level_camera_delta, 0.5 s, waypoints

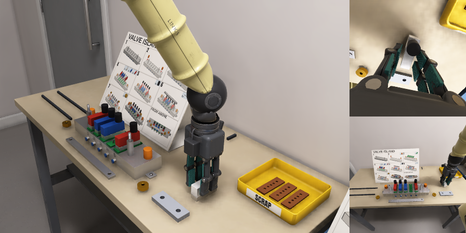R 68 525 696, -1 100 0, 64 1 -77, 35. Camera 570, 0 45 89, 100 0 0

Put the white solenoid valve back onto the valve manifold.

R499501500500500500465
